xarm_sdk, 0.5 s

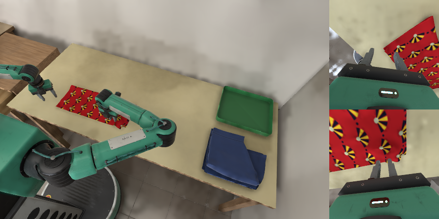R 447 -178 53, -1 0 -100, 1 -100 0, 22. L 429 249 84, 0 0 -100, 71 -71 1, 60. Base. Camera 27 -628 1006, 52 16 -84, 34 -94 4
right.set_servo_cartesian([447.4, -178.5, 53.2, 179.8, 0.3, 0.3])
right.set_gripper_position(167)
left.set_servo_cartesian([429.4, 248.8, 83.9, 179.7, 0.0, 44.9])
left.set_gripper_position(461)
base.move(0.0, 0.0, 0.0)

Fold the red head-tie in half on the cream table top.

right.set_servo_cartesian([453.1, -187.1, 56.9, 179.8, 0.5, -10.8])
right.set_gripper_position(682)
left.set_servo_cartesian([429.2, 248.9, 84.0, 179.7, 0.0, 44.9])
base.move(-0.2, 0.0, 0.0)
